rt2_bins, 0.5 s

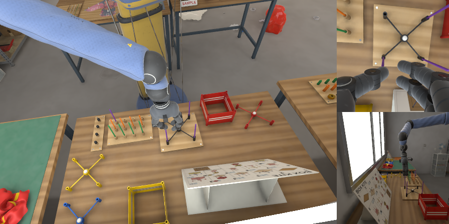R 724 -307 191, -3 12 -99, 42 90 9, 13, tips 0 -19 176, 15 17 178, -15 17 178. Base. Camera 1109 -499 869, -53 27 -80, 53 85 -7

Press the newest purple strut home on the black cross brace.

0 128 128 124 128 128 128 231 128 128 128 128 128 128 128 128 128 128 128 128
